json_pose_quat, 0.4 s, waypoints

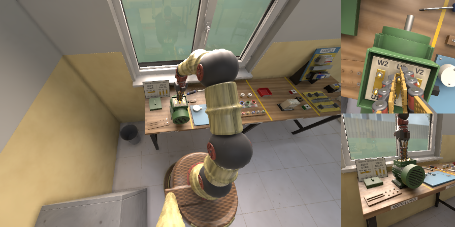R 631 46 203, -1 0 -100, 28 -96 -1, 7. Camera 47 185 950, 51 -6 -86, -11 -99 0
{"arm": {"position": [0.631, 0.046, 0.203], "rotation": [0.002, -0.990, -0.140, 0.007], "gripper": 0.007}}

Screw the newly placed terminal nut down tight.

{"arm": {"position": [0.632, 0.046, 0.205], "rotation": [0.002, -0.989, -0.146, 0.002], "gripper": 0.021}}
